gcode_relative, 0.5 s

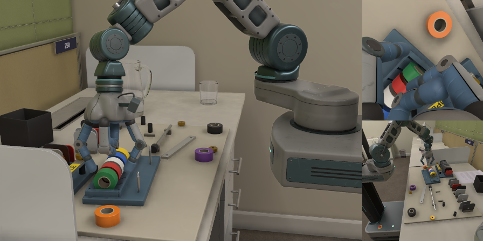R 516 193 107, -4 22 -97, 99 16 -1, 59, tips 0 -39 157, -18 0 123, 0 39 157, 22 0 94. Base. Camera 138 1038 480, 24 -93 -29, -97 -24 -1

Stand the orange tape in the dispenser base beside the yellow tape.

G91 G1 X-18.4 Y66.6 Z-21.9 A-11.0 B-1.7 C-0.1 S59.0
